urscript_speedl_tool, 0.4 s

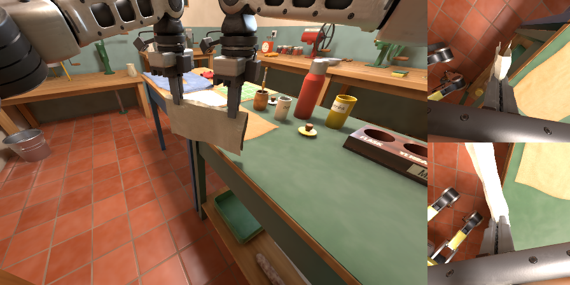R 47 161 350, 1 100 0, 50 0 87, 2. L -100 162 436, 0 100 0, 50 0 87, 2. Base. Head 3 36. Camera 1113, 0 58 81, 100 0 0

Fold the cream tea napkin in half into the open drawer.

speedl(in_tool([0.000, 0.000, 0.000, 0.00, 0.00, 0.00]), a=5) # right
rq_move(255) # right
speedl(in_tool([0.000, 0.000, 0.000, 0.00, 0.00, 0.00]), a=5) # left
rq_move(255) # left
set_base([0.000, 0.000, 0.615])
set_head([0.00, 0.00])
